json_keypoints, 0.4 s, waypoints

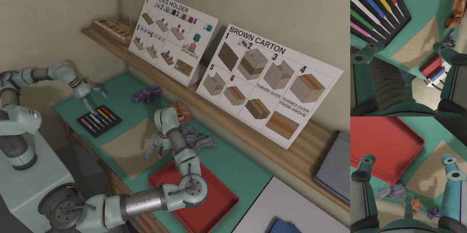R 467 -170 194, 0 0 -100, 0 100 0, 142, tips 0 -82 147, 71 41 147, -71 41 147. L 421 311 192, 32 -40 -86, 93 -3 36, 114, tips 0 65 146, 57 -32 147, -57 -32 147. Base. Camera 47 -579 1043, 53 46 -71, 70 -71 6
{"right": {"points": [467.6, -169.9, 314.2, 467.4, -250.9, 194.1, 467.4, -88.8, 194.2], "thumb": [0.0, -81.8, 146.7], "index": [70.7, 40.8, 146.7], "middle": [-70.7, 40.8, 146.7]}, "left": {"points": [383.2, 358.8, 295.0, 483.7, 309.0, 215.6, 358.6, 312.8, 167.9], "thumb": [0.0, 64.5, 146.5], "index": [56.6, -32.3, 146.8], "middle": [-56.5, -32.3, 146.8]}, "base": [0.0, 0.0, 0.000]}

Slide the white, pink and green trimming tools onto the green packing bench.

{"right": {"points": [467.7, -170.3, 314.0, 467.6, -251.2, 193.9, 467.5, -89.1, 194.1]}, "left": {"points": [382.3, 377.8, 240.5, 459.5, 356.1, 133.2, 342.0, 356.7, 114.5], "thumb": [0.0, 58.1, 146.7], "index": [47.0, -27.1, 146.9], "middle": [-47.0, -27.1, 146.9]}, "base": [-0.7, 0.1, 0.000]}
